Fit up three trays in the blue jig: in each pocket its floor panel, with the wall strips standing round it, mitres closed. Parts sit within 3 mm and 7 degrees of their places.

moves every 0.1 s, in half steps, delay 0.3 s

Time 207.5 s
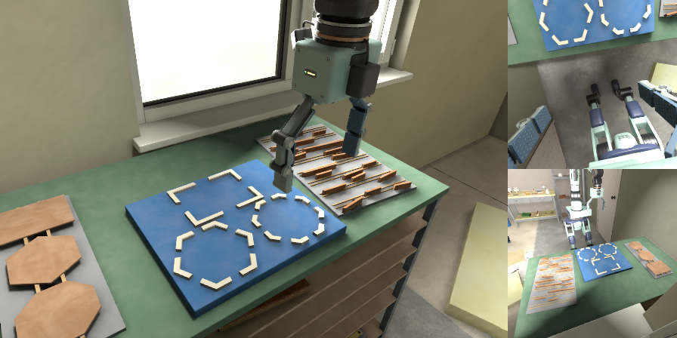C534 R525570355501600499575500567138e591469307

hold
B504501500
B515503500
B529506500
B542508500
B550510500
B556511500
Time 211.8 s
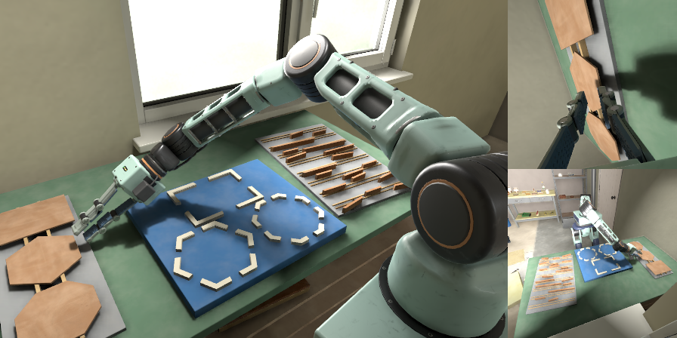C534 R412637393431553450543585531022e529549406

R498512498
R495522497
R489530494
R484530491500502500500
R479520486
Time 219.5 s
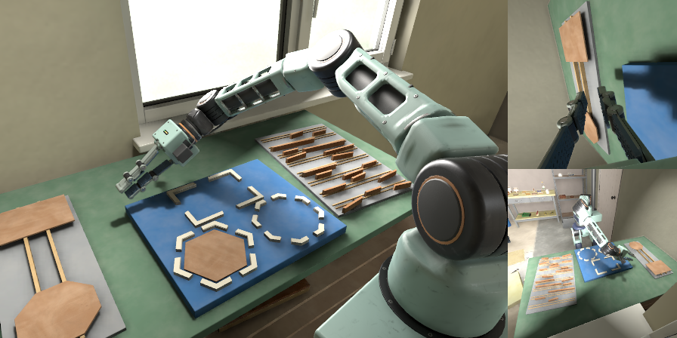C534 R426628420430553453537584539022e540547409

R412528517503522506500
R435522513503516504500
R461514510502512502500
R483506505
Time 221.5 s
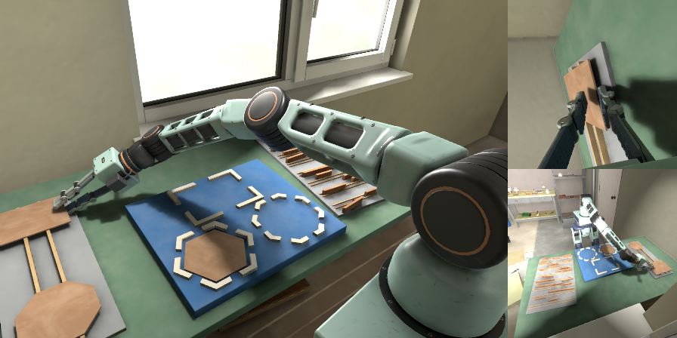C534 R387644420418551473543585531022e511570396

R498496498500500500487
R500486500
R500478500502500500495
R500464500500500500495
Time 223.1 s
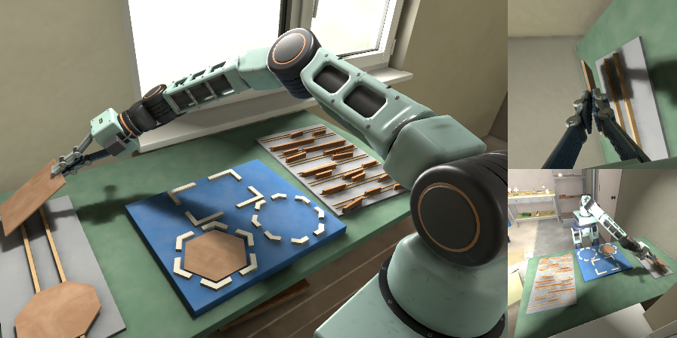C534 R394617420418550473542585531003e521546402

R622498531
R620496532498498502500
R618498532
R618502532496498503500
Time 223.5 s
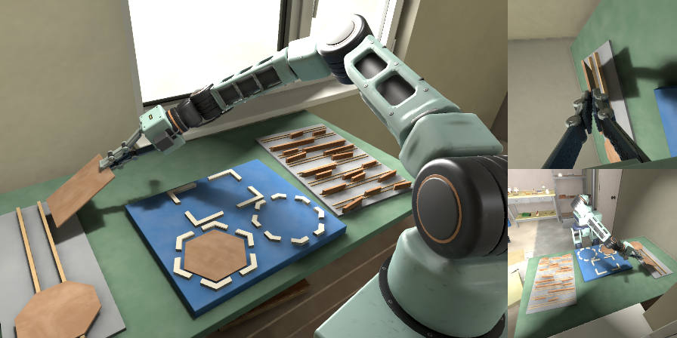C534 R419617427417549473541586530003e543541409

R622502531e591504499
R622504531e583506496
R618508532498498502500e572506492
R618512532498498502500
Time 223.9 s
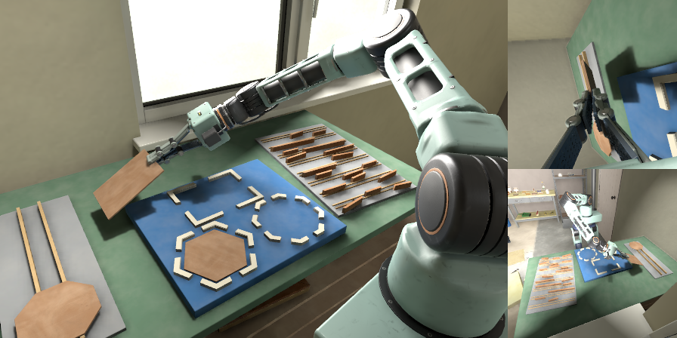C534 R446617434416547472539587529003e563538411

R618516532
R609518528498498502500
R594518524
R571516521498498500500
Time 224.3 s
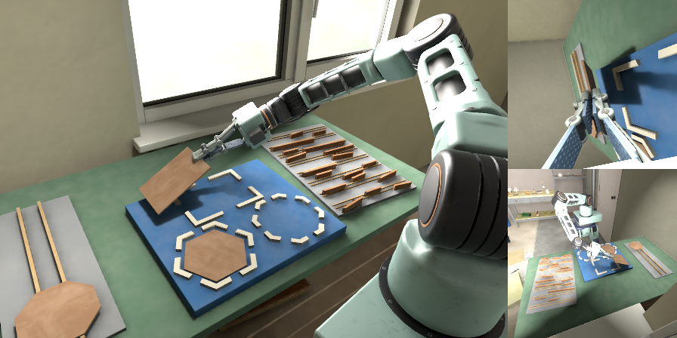C534 R469618441416546471538588529003e581539409

R543508512
R517504505
hold
hold
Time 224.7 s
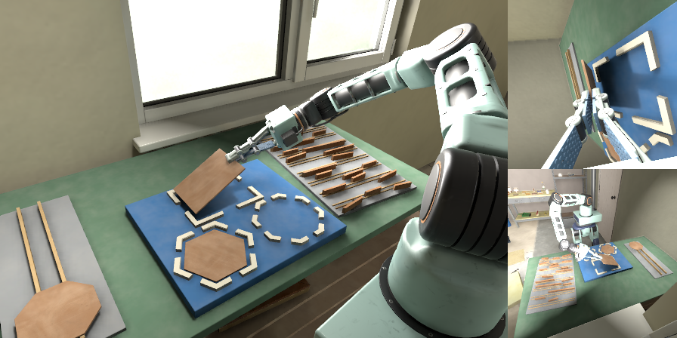C534 R490621446416544470537589528003e590542407

R500500500
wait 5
R500504498500502502500
R500510498
R500516498498502502500
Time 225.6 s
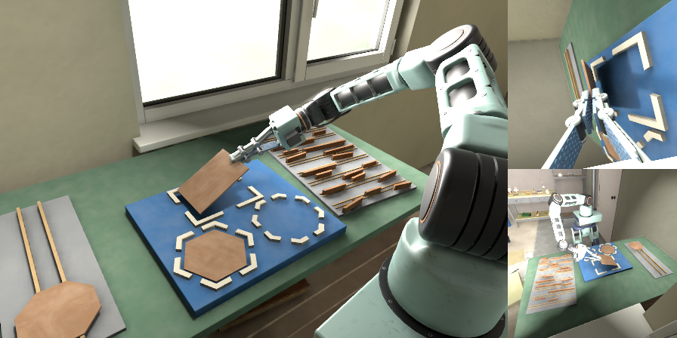C534 R492622447416545470537589528003e591542406

R498518498
R498516498500502500500
R500510500
hold
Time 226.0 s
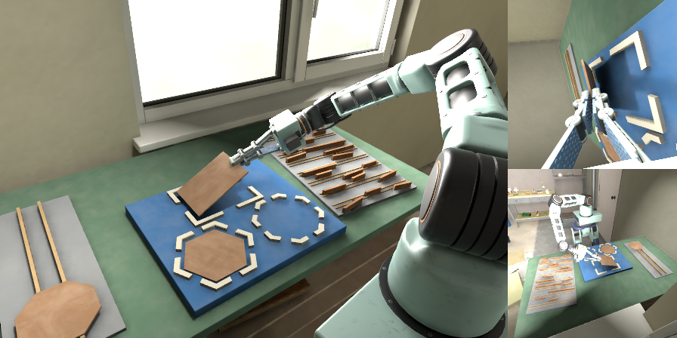C534 R492624447415544471536589528003e592544406

R500502500
hold
hold
R500500500
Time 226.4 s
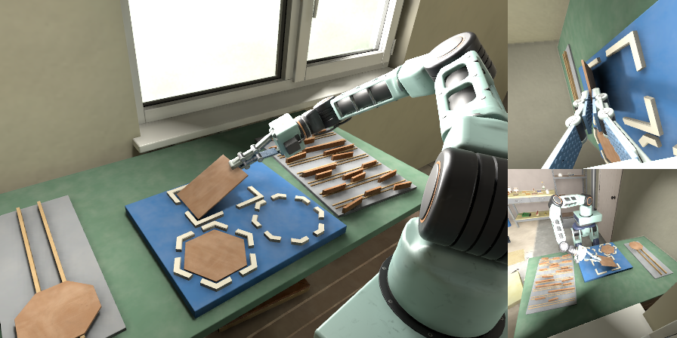C534 R492626447415544471536589527003e592546407

R500502500500500500516
hold
R502502502
R509518506505500495500
R514538509508500488500
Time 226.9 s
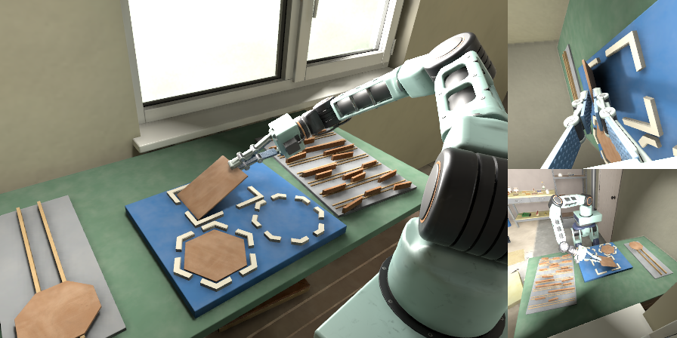C534 R492627447415544471537589527012e592546407

R514544509508500486500
R514544511508500488500
R514530509506500491500
R512514508505500495500
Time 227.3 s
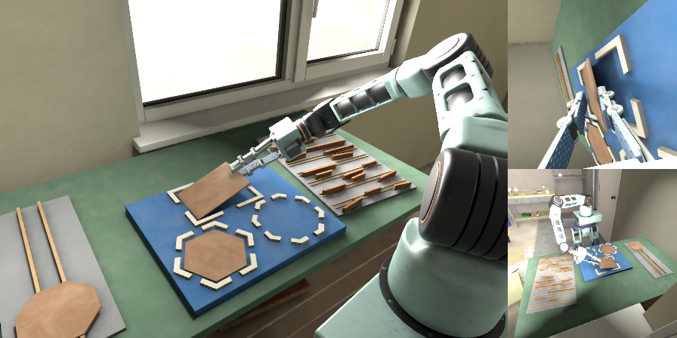C534 R493631448417548473540587530022e591546407

R514498509504500497500
R517488513
R516476511
R513468504
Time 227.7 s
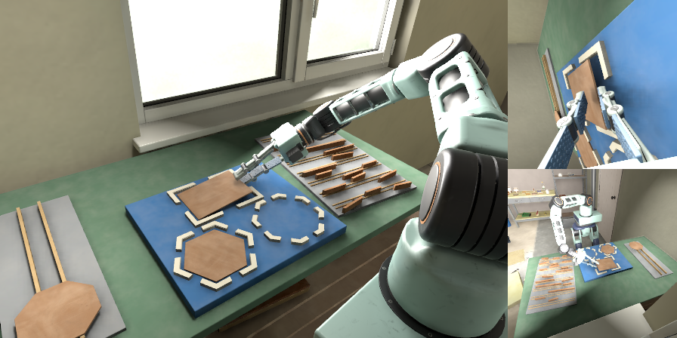C534 R497638450420555475546582534022e590547408

R492468481498498500500
R470476459496496499500
R450486432496496499500
R437490415496494499500
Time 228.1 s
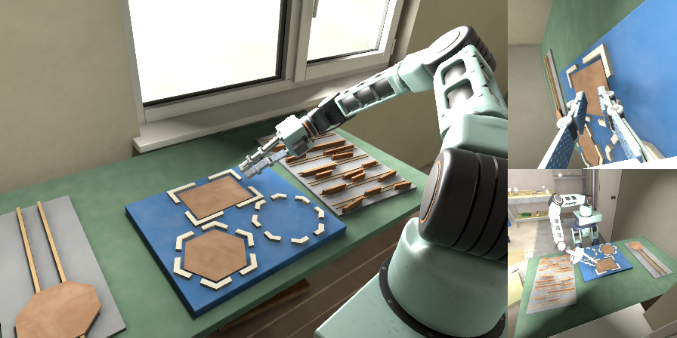C534 R499632451420555475546582534022e591543407

R433492405496494499500
R431494405496494499500
R431494405494492499500e480492504
R430494404494492499500e477498507
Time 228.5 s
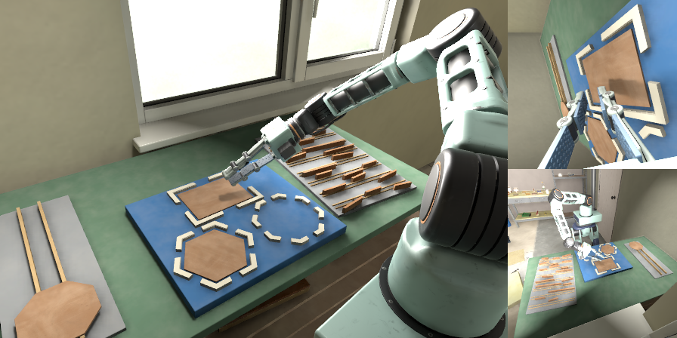C534 R488629435422555471546582534022e589536406

R431496405494494499500e469492506
R428496404494494499500
R430500404496492499500
R430502404496492499500
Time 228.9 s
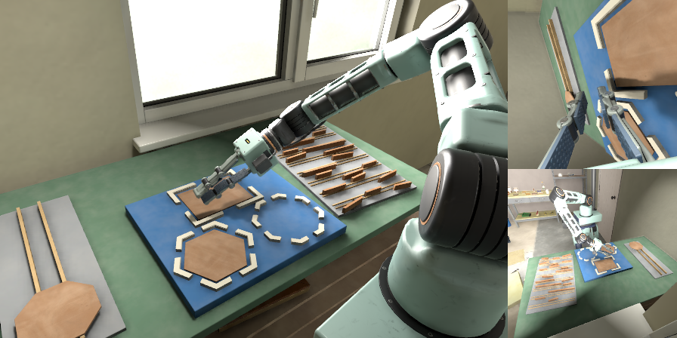C534 R475628417424555465545583533022e585533406

R431506405496494499500
R430512404494494499500
R431518405494494499500
R433524409496494499500
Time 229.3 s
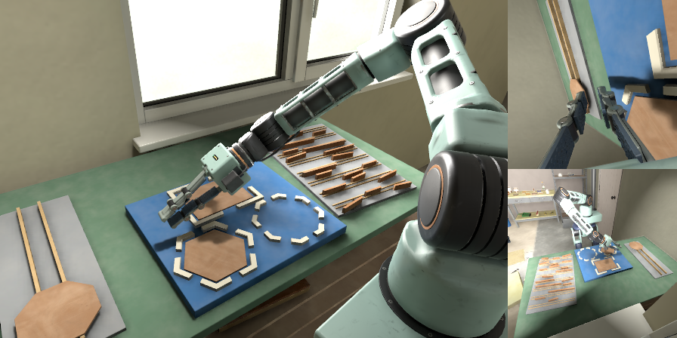C534 R457628393427554459544584532022e575532408

R439526416496494501500
R447524429496496501500
R464518450498498498500
R477512468500498498500
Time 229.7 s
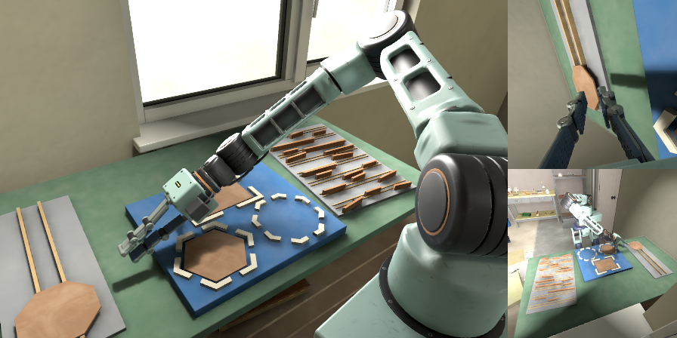C534 R442633371430553453543585531022e561539411

R489506486500498500500
hold
hold
R500506498
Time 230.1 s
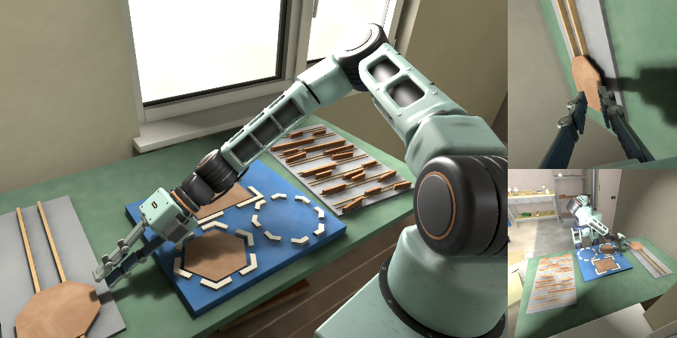C534 R435636362431553451543585530022e551545411

R497516496
R493526497
R491532496
R486528491
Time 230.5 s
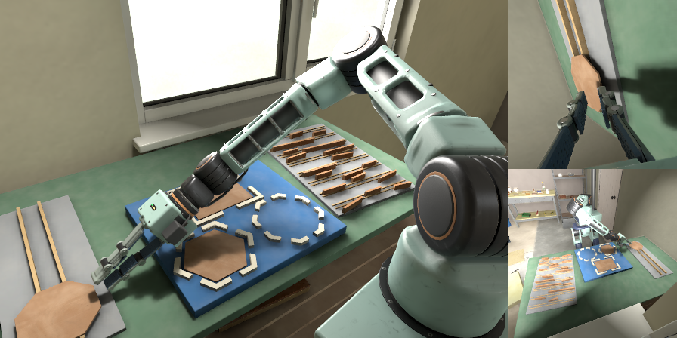C534 R434637361431553450543585530022e551546411

R483516487
R479506486
R479502486
R483500487
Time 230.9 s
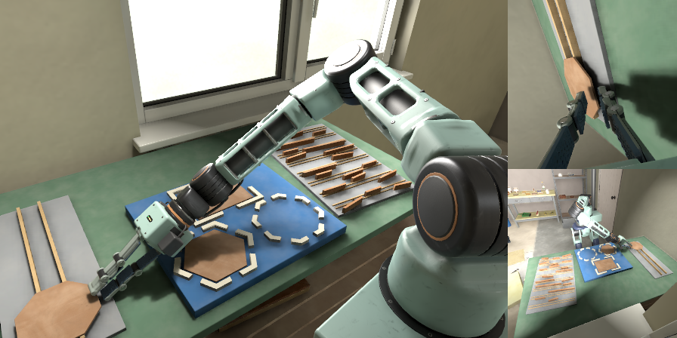C534 R432643359431552450543585530022e548552411

R488500492500500502489
R493498495
R498494500500500500488
R500484500
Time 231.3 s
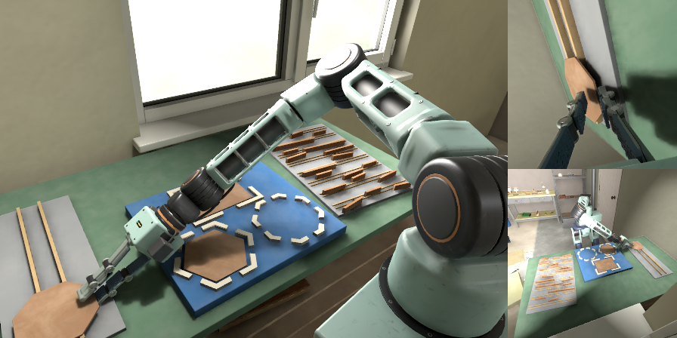C534 R428644357431552450543585530022e544553411

R500476498
R498464498
R498454500500500500495
R500446500500500500493
